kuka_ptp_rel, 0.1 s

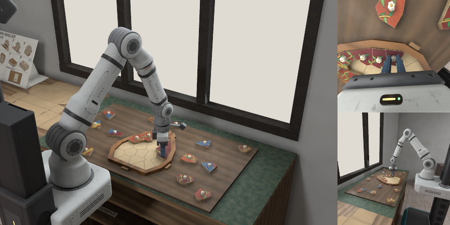R joints 16 37 121 0 22 44, 489 -126 789, 0 0 -100, -86 -50 0, 13. Torso joints 476. Base. Camera -787 -958 1849, 74 46 -49, 53 -85 0

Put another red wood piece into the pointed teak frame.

GRIP(26.3)
